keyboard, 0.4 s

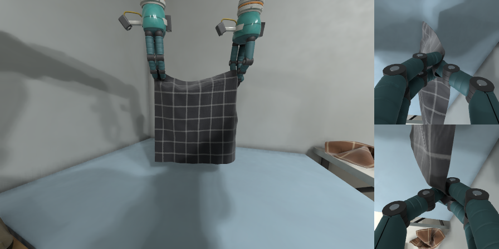R 159 -94 399, -1 97 26, -10 -26 96, 0, tips 0 2 142, 12 1 147, -12 5 148. L -82 -96 379, 1 97 26, -8 -26 96, 0, tips 0 4 145, 12 -2 146, -12 -3 148. Base. Head -5 8. Camera 197, 0 14 99, 100 0 0

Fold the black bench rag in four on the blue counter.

R> d1 f1 e1 L> r1
